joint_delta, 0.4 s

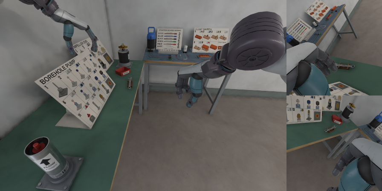R joints 130 59 -82 132 -106 73 -129, 617 -125 211, -1 1 -100, 90 43 0, 16, tips 21 33 153, 23 84 155, 9 54 93. L joints -9 131 42 83 136 -52 -28, 831 339 321, 0 0 -100, -74 67 0, 78, tips 21 -8 153, 34 -107 155, 9 -107 155. Torso joints 328. Base. Camera 252 6 492, 80 6 -60, 7 -100 0

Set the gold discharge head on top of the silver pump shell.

R501499500499501501500499t500500500i500499500m500500500 L513519449400476496593501t500501500i500500500m500500500 B500500500
